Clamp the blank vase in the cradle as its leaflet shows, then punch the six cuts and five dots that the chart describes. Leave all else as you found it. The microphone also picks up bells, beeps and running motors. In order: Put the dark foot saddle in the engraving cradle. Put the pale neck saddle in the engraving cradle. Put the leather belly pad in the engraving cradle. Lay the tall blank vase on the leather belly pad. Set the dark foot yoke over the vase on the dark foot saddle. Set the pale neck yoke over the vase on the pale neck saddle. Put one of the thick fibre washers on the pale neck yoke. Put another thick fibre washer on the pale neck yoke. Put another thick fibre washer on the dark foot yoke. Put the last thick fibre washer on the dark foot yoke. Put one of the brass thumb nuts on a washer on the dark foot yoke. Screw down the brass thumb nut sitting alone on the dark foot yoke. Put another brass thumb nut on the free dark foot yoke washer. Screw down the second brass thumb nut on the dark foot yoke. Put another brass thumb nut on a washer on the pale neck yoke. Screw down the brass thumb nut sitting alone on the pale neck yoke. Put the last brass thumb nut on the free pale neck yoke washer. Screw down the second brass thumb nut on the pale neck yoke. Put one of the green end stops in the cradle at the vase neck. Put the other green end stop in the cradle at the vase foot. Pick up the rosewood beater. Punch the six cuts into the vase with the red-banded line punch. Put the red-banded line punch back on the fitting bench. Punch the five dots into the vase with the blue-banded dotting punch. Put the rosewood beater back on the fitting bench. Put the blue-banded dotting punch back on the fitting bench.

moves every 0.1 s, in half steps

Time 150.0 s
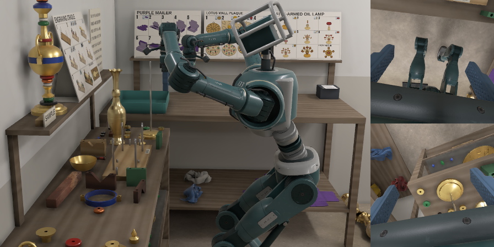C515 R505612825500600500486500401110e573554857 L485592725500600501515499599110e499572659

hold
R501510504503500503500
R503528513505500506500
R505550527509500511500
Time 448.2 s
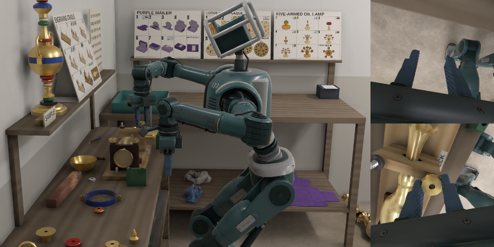C515 R456637749500600501590500544027e480587819 L487646632500600500503500600040e552599595

R498504501500550500500
R500504500500518500500
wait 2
R500500500500500500500
hold
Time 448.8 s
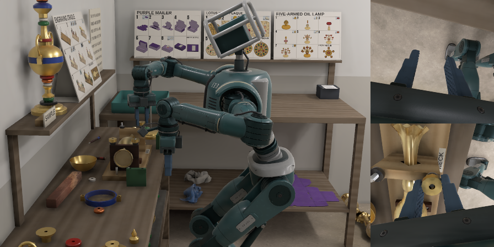C515 R456637749500600501595500530027e480586819 L487646632500600500503500600040e552599595

hold
hold
R500500500500500500514
R500500500500500500512
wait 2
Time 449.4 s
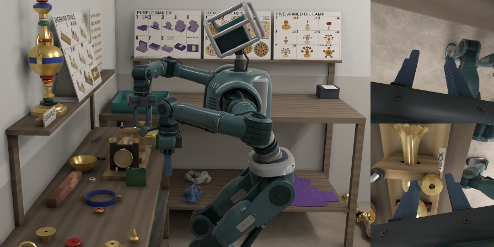C515 R456637749500600501595500530039e480586819 L487646632500600500503500600040e552599595

R500500500500492500500
R500502500500452500500
R501504502500410500500
R501502502502386499500
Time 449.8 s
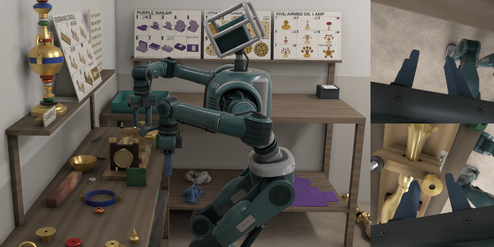C515 R456637749500600501581499558039e480588819 L487646632500600500503500600040e552599595

R501500502500384500500
R500500500499382498500
R500500500500386497500
R500500500502384499500
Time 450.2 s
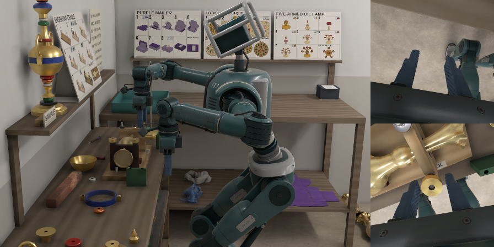C515 R456637749500600501511499599039e479590819 L487646632500600500503500600040e552599595

R500500500499384498500
R500500503499384498500
R498500501499384498500
R500500500499384498500
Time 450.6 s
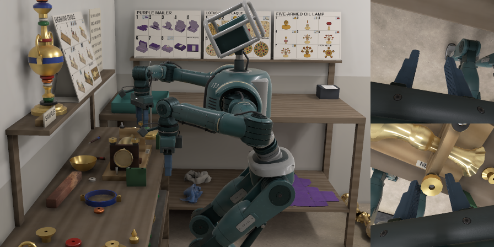C515 R456637749500600501434499575039e479592819 L487646632500600500503500600040e552599595

R500500500499384498500e500502500
R498502501500384500500
R498500501500382500500
R500500500500382497500
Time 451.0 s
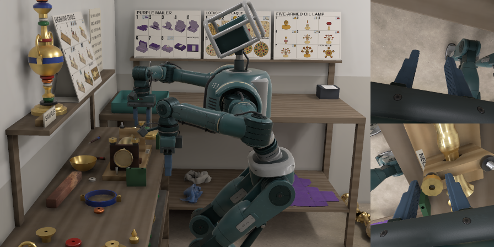C515 R456637750500600501400500501039e479593819 L487646632500600500503500600040e552600595

R500500500500384497500
R499500498499384498500
R499500498499384498500
R500500500499384498500
